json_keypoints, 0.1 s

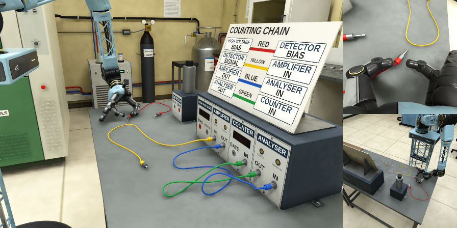R 526 215 16, 21 -76 -62, -91 -38 16, 30, tips 0 -28 158, 30 122 160, 0 25 160, -30 121 160. Camera 442 -917 418, 24 91 -33, 97 -26 0
{"arm": {"points": [501.7, 306.3, 90.1, 548.9, 224.8, 11.7, 503.7, 206.0, 19.7], "thumb": [0.0, -27.9, 158.1], "index": [30.3, 121.8, 159.6], "middle": [0.0, 25.0, 160.3], "ring": [-30.3, 120.9, 160.3]}}

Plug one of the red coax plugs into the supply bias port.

{"arm": {"points": [501.5, 306.6, 89.8, 548.8, 225.0, 11.6, 504.0, 206.4, 19.3], "thumb": [0.0, -26.8, 158.1], "index": [30.3, 124.1, 157.2], "middle": [0.0, 25.3, 160.2], "ring": [-30.3, 124.5, 157.1]}}
